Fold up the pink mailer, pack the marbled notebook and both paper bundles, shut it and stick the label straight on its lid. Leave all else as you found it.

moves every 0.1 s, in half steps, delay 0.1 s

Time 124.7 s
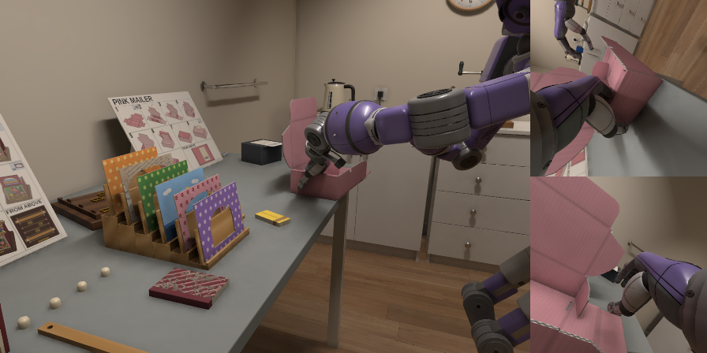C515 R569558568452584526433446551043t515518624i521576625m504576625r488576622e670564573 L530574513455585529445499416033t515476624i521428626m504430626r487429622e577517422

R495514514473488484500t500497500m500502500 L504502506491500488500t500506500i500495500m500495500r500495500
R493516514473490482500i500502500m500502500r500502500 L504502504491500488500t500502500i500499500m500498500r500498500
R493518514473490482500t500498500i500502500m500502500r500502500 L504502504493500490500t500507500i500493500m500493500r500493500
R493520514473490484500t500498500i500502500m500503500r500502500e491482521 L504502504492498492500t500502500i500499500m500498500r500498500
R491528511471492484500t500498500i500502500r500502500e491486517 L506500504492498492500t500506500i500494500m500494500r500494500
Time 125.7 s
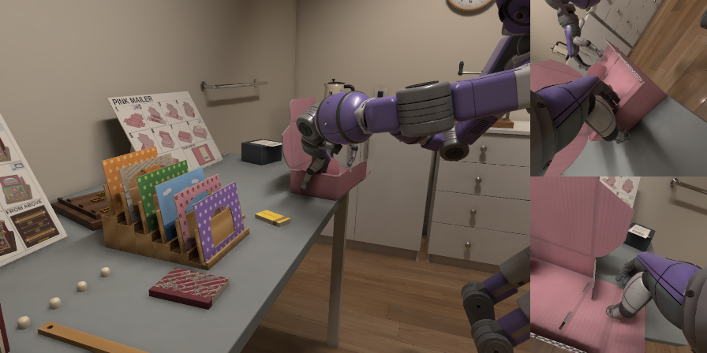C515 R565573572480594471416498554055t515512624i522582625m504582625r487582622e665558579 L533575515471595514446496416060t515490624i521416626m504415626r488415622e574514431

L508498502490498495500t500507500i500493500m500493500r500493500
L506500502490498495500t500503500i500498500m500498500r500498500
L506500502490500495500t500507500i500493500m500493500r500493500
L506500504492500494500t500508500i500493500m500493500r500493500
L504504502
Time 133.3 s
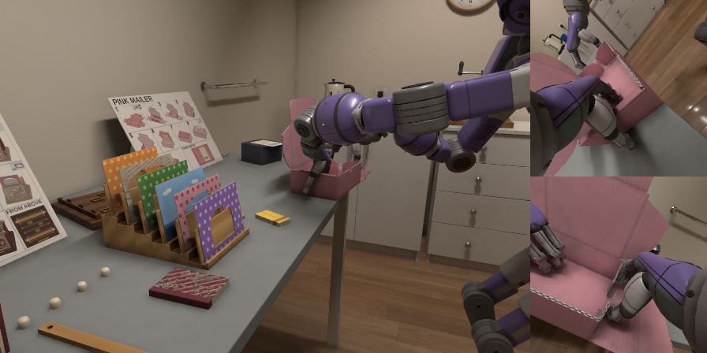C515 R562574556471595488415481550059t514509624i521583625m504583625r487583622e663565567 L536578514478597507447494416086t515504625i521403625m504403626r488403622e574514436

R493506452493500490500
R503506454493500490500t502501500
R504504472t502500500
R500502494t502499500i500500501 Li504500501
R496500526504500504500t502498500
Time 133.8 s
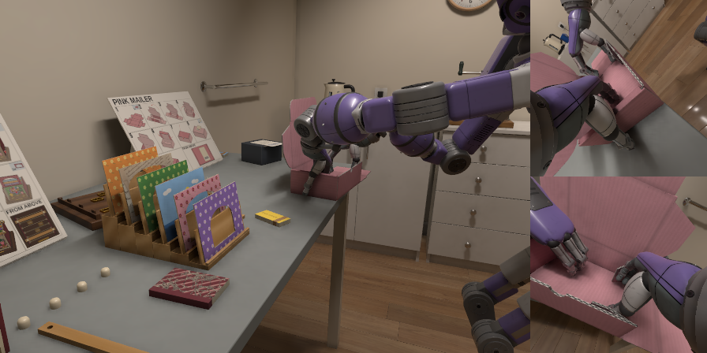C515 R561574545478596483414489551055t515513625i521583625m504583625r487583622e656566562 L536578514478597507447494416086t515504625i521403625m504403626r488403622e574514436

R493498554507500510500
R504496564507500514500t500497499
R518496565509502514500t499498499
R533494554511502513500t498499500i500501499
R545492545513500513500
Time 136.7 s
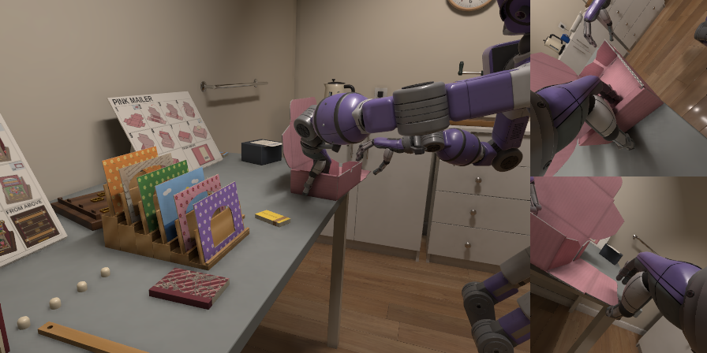C515 R590576573453584529428445542058t515510625i521584625m504583625r487583622e702564568 L536578514478597507447494416086t515504625i521403626m504403626r488403622e574514436

R481526519500500502500e492504498
R459502526r500501500e465504512
R463472518e461500520
R482448503500500500500t500499500i500501500m500501500e471494522 L502530496
R492438494e475496520
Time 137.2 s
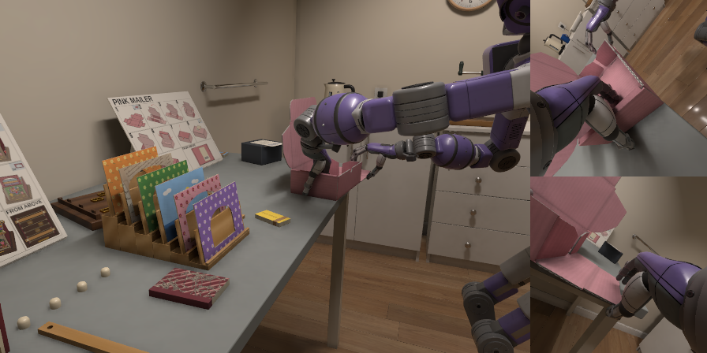C515 R585579578451582530429443542058t515510625i521584625m504583625r487584622e699565569 L536578514478597507447494416086t515504625i521403626m504403626r488403622e574514436

R490438493500502500500t500499500i500501500m500502500r500502500e467500512 Li504501500
R485440487500506498500t500499500i500501500e454506503
R483440481498508498500t500499499i500502500m500502500r500502500e442510495
R481444477498508496500
R476446471498510496500t501499500i500502500m500502500r500502500
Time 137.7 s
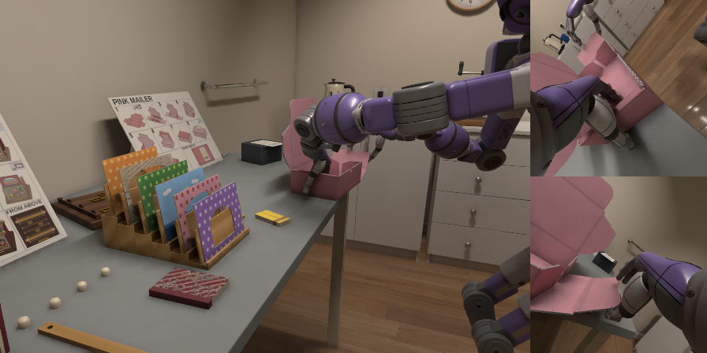C515 R583562575453582531431443544064t515506624i521585625m504585625r487586622e689565571 L536578514478597507447494416086t515504625i521402625m504403626r488403622e574514436

R472450466496512494500
R468456462496514492500i500502500m500502500r500502500 L502532496
R463464458491516488500t501500500m500502500
R461472456489516487500t501500500i500503500m500503500r500503500
R459478454487514485500
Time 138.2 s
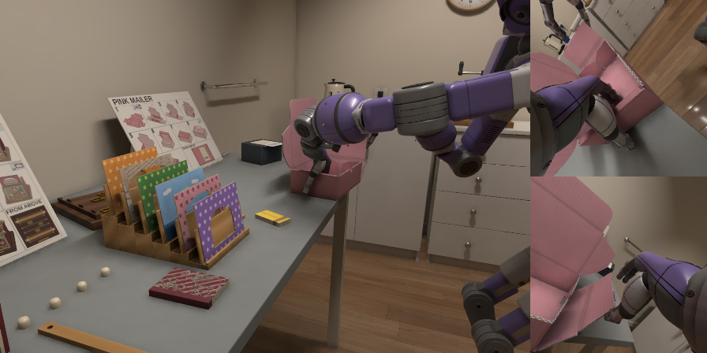C515 R576550565462586532433450555069t515504624i521588625m504588625r487588622e663568562 L536578514478597507447494416086t515504625i521403625m504403626r488403622e574514436

R459484454485512483500t501500501 Li504501501
R472492472489508487500
hold
R498502500 Li504502501
hold
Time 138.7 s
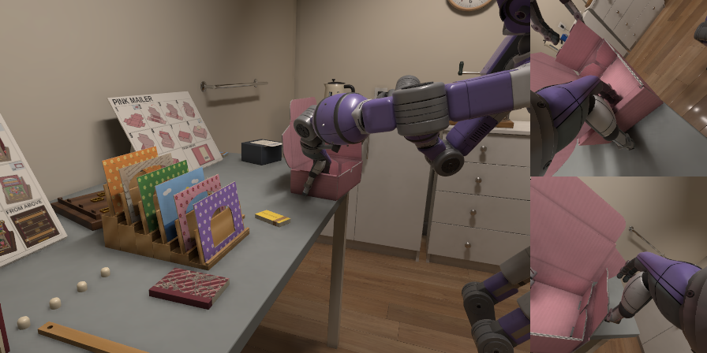C515 R569546556474593527434463565073t515503625i521590625m504590625r487591622e644564551 L536578514478597507447494416086t515504625i521402625m504403626r488403622e574514436

R496504502498500500500t501501500
R494508504486494497500e500500504 L502532496
R494514504474488494500e500500502
R494516506467484492500e500500502
R494518506467484492500e501498510
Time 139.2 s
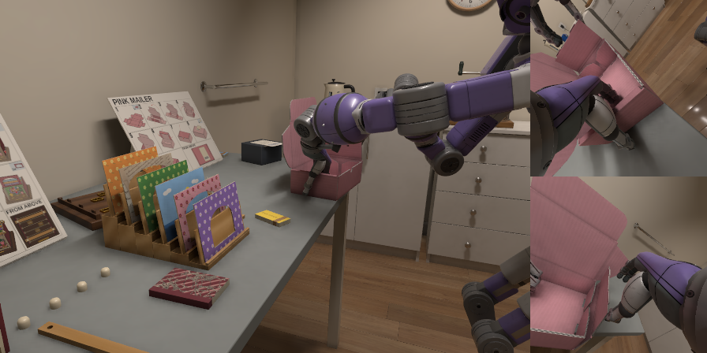C515 R569547556475595517430470565072t515504625i521590625m504590625r487591622e645564551 L536578514478597507447494416086t515504625i521403626m504403626r488403622e574514436

R494518506467484492500e503494524
R494518506467484492500t501500499e504492532
R492518506465484492500e506490532
R494518506470486496500t501499499e512494531
R506518498490496507500e535510524
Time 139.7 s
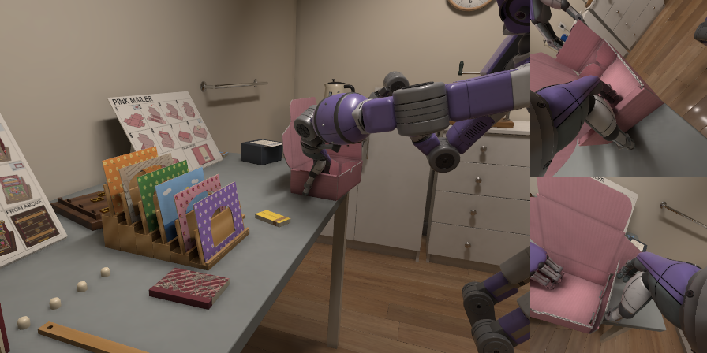C515 R568552556482597483419496559071t515505624i521590625m504590625r487591622e645563557 L536578514478597507447494416086t515504625i521403626m504403626r488403622e574514436

R519522487511506519500t501499500e559526509
R523524479522510525500
R523524479524512525500t500499501 L502530496i505501500
R517522481523516523500
R513522483521518523500
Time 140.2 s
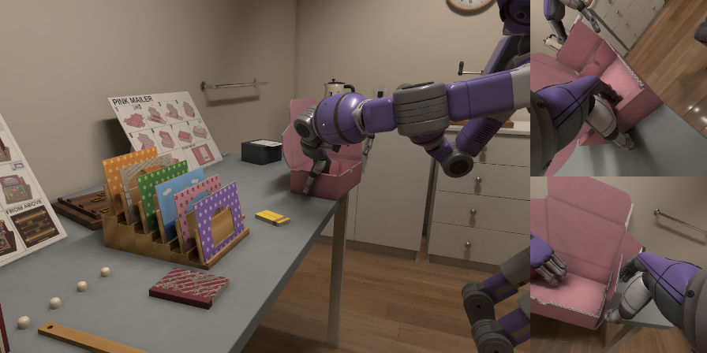C515 R572557553467594491423479560072t516503624i521591625m504590625r487591622e659568559 L536578514478597507447494416086t515504625i521403625m504403626r488403622e574514436

R509520483519520521500
R505520486519522519500 Li504501501
R501520486519524519500i500499501
R501518486519522517500i500498501e517506481
R494510492517514515500e506500498
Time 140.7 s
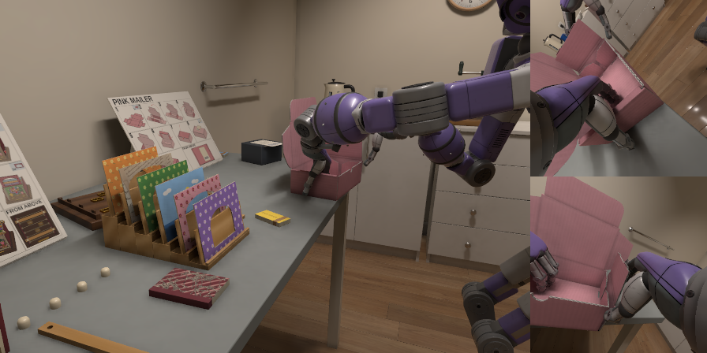C515 R574561550451585517443453567073t515503625i521592625m504590625r487591622e671574550 L536578514478597507447494416086t515504625i521403625m504403626r488403622e574514436

R486504499515504511500e500498506
R486504497510488507500e512496525
R490502495510472505500i500501500r500499500
R492502494510464503500t501506500i501500500m500498500r500495500
R492502494508462502500t501508501i500499500
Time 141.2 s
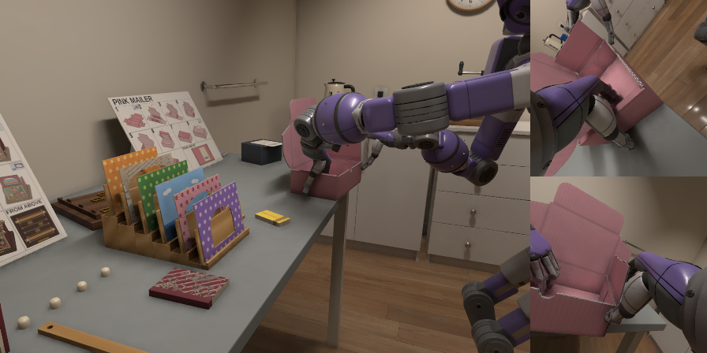C515 R572562548442577525446440559073t514502624i521589626m504590625r487591622e674573554 L536578514478597507447494415086t515504625i521403626m504403626r488403622e574514436

R492502492508462502500m500498500 Li504501500
R489502491510462499500i501498500
R487504491510462497500t501507500
R487506491508464494500e496460568
R483508489507464486500
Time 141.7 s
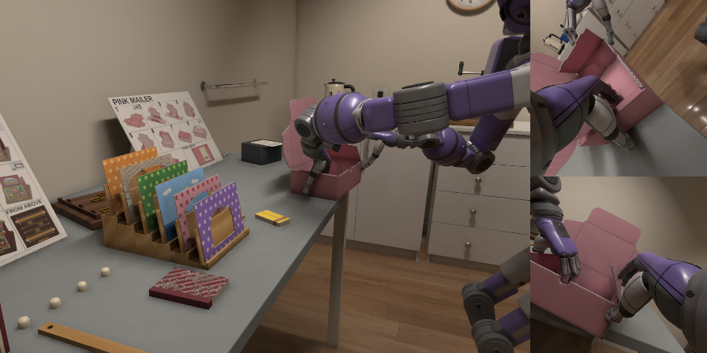C515 R571562545436576511430436532070t514504625i519589626m504588625r487586622e679566570 L536578514478597507447494415086t515504625i521403625m504403626r488403622e574514436

R481510489507468480500
R481510491507472476500t502504500i501500500
R481512491506476472500t502503500i501501500
R482516493504480468500t501502500m500501500
R480518493504484464500t501501500i501501500 Li504501501
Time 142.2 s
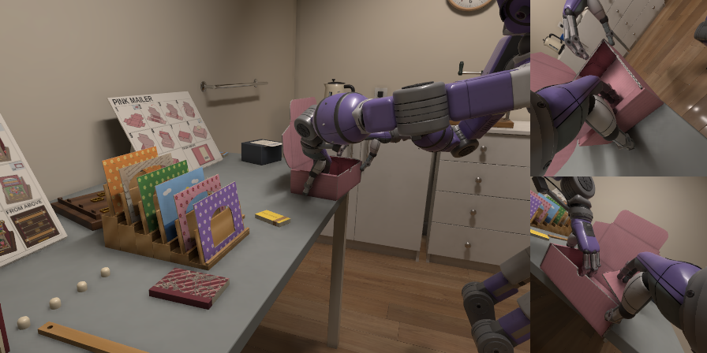C515 R568564542450586500414450508070t514504624i520589626m504588625r487586622e671555585 L536578514478597507447494415086t515504625i521403625m504403626r488403622e574514436

R482518495506490462500
R484520495508496461500t500501501i500501500
R488520499510502463500
R490520503512508463500i500501500
R492522506510510463500t499504500i500499500r500499500
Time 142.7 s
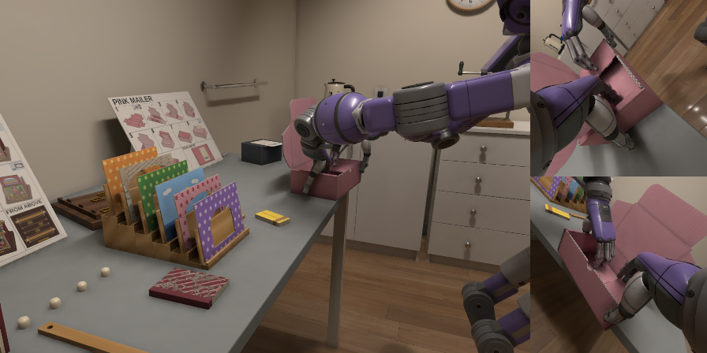C515 R566568540480598503402480500073t516502625i521591626m504589625r487586622e655549585 L536578514478597507447494415086t515504625i521402625m504403626r488403622e574514436

R493522510508512463500t499508500i500497500m500498500e443480481
R495522512512514463500t500513500i500494500m500497500e445472485
R497520514514514467500t499511500e451476483
R499516512509508479500t498508500i500498500m500498500r500497500
R499510510t497505500i500501500
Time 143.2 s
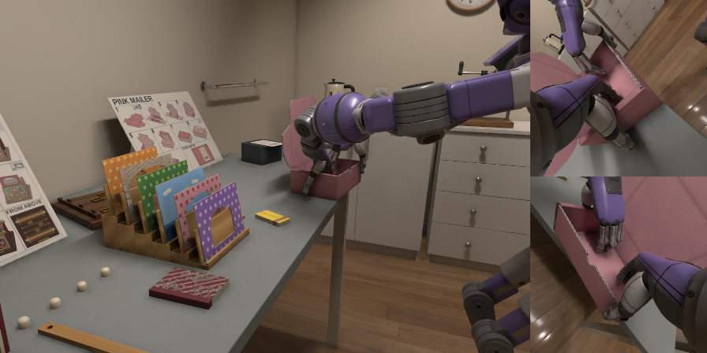C515 R566573542512598513401510510065t518506625i521586626m504587625r488587622e640544580 L536578514478597507447494415086t515504625i521402625m504403626r488403622e574514436

R499508510t497503500i500502500m500501500r499496500
Rt497502500i500503500 Li505503501
R498510508500502500500t497501500
R504514504504504508500t497500500i500502500m500502500r498499501
R510520499507502516500t497499500i500502500m500503500r498502501
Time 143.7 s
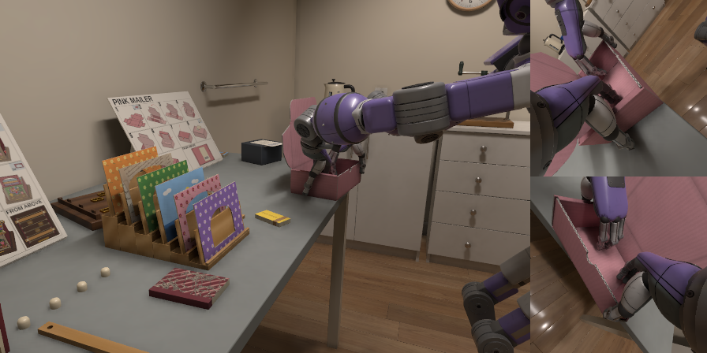C515 R566573542514598515401513511068t518505625i521588626m504587625r489587621e639544579 L536578514478597507447494415086t515504625i521402626m504403626r488403622e574514436

R514522501507492518500t498495500i500505500m500507500r498506500
R514516505505480514500r499506500 Li504503500
R511510511502474508500r499505500
R505506516500470502500r499503500
R503504518498468500500
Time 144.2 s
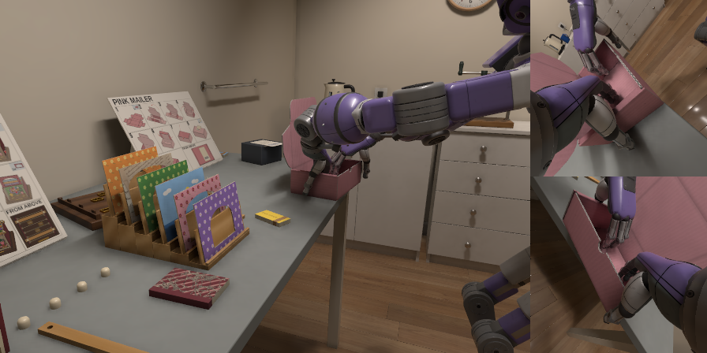C515 R569576543499598521400499499079t515500625i521593626m504594625r488595621e647546584 L536578514478597507447494416086t515504625i521403625m504403626r488403622e574514436

R503502518498470498500r498500500 Li504502501
R503502512500482498500
hold
R498502504r499498501
hold
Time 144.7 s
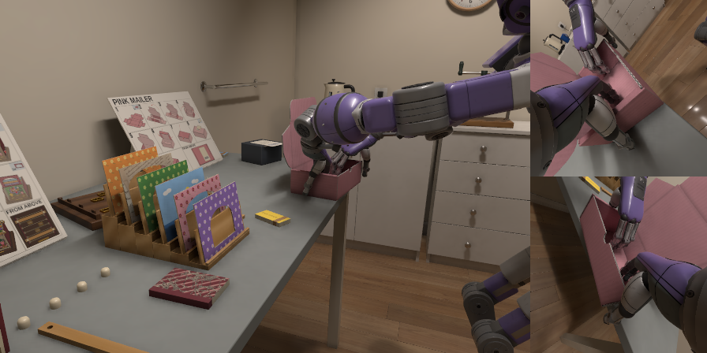C515 R570576545495598520402499479079t515499625i521593626m504594625r487597621e652543589 L536578514478597507447494416086t515504625i521403625m504403626r488403622e574514436

R496502504500498500500i500501500r499499501
R497504510502486504500t501504500i500499500m500498500r500499500
R495504518506472506500t501507501i500497500
R493504522508466508500m500497500 Li504503502
R491504521509466510500t500505500i500497500m500497500
